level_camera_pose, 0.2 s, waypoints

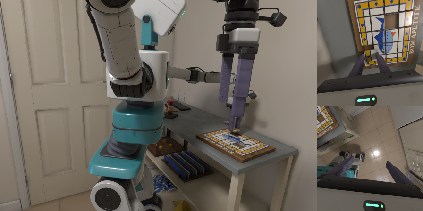R 178 114 474, 0 100 0, -9 0 -100, 128. L 423 378 1012, -1 100 1, -85 0 -53, 44. Base. Camera 433, 1 26 97, 100 -4 0
R545529369500600500491500400128 L606595503499600501415500447044 B500500500

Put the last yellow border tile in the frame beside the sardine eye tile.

R544529369500600500491500400128 L609596501500600500414500448038
